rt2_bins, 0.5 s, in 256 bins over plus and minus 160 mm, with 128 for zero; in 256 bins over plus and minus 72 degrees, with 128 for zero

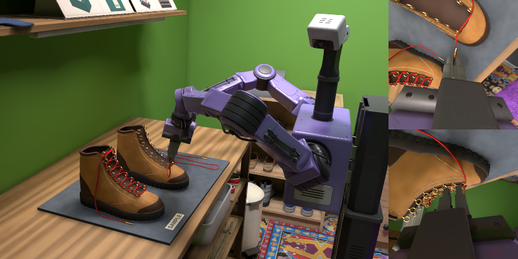R 558 22 123, 7 81 -59, -91 -19 -37, 12. L 507 168 149, 25 -1 -97, -92 -30 -23, 3. Base. Camera 58 1267 671, 30 -89 -34, -94 -33 4

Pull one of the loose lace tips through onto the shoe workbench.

0 128 128 128 128 128 128 222 149 98 105 145 123 128 255 128 128 128
